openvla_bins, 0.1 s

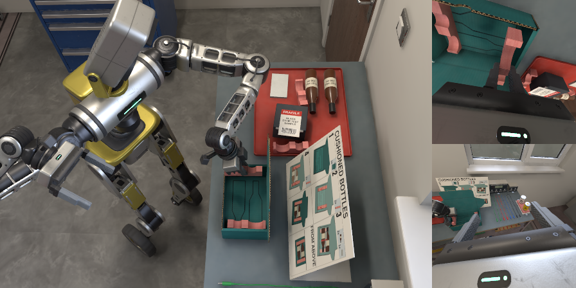R -276 97 1023, 87 49 10, -26 61 -75, 110. L 94 83 1477, 43 48 77, 5 -86 51, 21. Base. Camera 1438, -7 -52 -85

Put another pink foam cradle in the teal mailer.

128 128 128 128 128 128 255 128 128 128 128 128 128 44 128 128 128
